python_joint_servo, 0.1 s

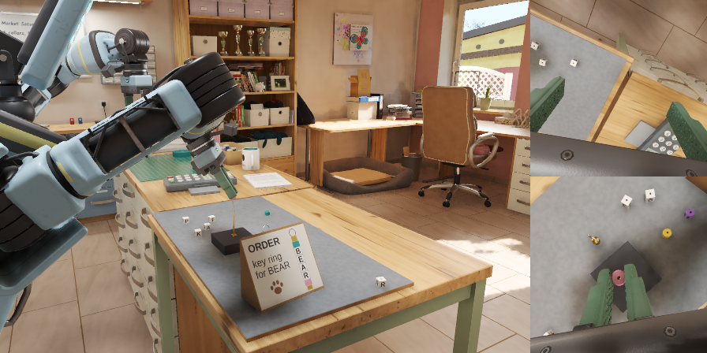R joints 152 22 -113 105 91 -88 -61, 534 -140 149, 36 -33 -87, -67 -75 1, 14. L joints 161 38 -98 95 -56 104 -121, 458 196 307, 0 0 -100, 0 100 0, 110. Torso joints 370. Base. Camera -3 -913 425, 62 74 -25, 77 -64 -1
right.servo_j([2.649, 0.381, -1.972, 1.834, 1.583, -1.541, -1.062])
right.gripper.move(0.014)
left.servo_j([2.807, 0.665, -1.715, 1.655, -0.979, 1.823, -2.117])
left.gripper.move(0.110)
torso.move(0.370)
base.move(0.000, 0.000, 0.000)

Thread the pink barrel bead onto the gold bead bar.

right.servo_j([2.641, 0.381, -1.976, 1.839, 1.574, -1.536, -1.055])
right.gripper.move(0.010)
